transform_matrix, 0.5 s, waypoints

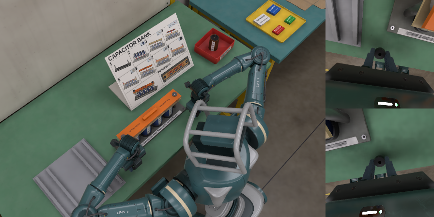R 296 -188 26, -1 0 -100, 3 -100 0, 29. L 293 207 52, 0 1 -100, 1 -100 -1, 28. Base. Camera -193 475 1394, 39 -35 -85, -69 -72 -1
right matrix: 1.000 0.026 -0.009 0.296 0.026 -1.000 -0.005 -0.188 -0.009 0.005 -1.000 0.026; gripper: 0.029
left matrix: 1.000 0.010 0.002 0.293 0.010 -1.000 0.015 0.207 0.002 -0.015 -1.000 0.052; gripper: 0.028
base: 0.000 0.000 0.000

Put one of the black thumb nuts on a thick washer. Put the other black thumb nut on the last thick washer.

right matrix: 1.000 0.026 -0.007 0.297 0.026 -1.000 -0.004 -0.189 -0.007 0.003 -1.000 0.066; gripper: 0.000
left matrix: 0.828 0.561 -0.003 0.306 0.561 -0.828 0.014 0.203 0.005 -0.013 -1.000 0.158; gripper: 0.000
